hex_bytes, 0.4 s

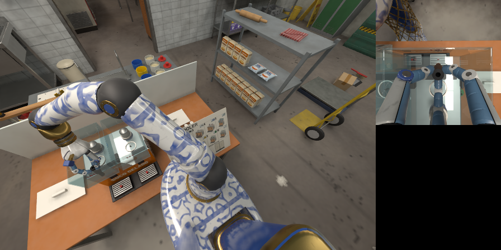R -405 576 157, 22 90 -38, -97 22 -4, 19, tips 0 -18 147, 15 8 146, -15 8 146. Base. Camera 878, 0 84 55, 100 0 0

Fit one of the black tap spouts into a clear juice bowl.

84E7D284F7456C97FCF8D800800800800800800800800800800800800
